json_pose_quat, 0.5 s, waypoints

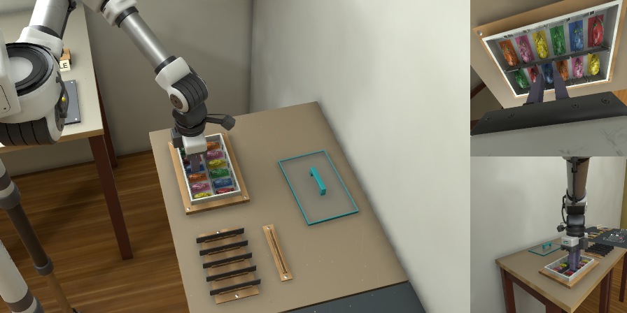R 549 60 30, 0 0 -100, -12 -99 0, 20. Base. Camera 303 -786 1071, 25 60 -76, 93 -38 0
{"arm": {"position": [0.549, 0.060, 0.030], "rotation": [0.000, -0.998, 0.062, -0.002], "gripper": 0.020}, "base": [0.000, 0.000, 0.000]}

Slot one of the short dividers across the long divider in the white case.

{"arm": {"position": [0.547, -0.005, 0.074], "rotation": [0.000, -0.998, 0.061, -0.002], "gripper": 0.014}, "base": [-0.001, 0.000, 0.000]}
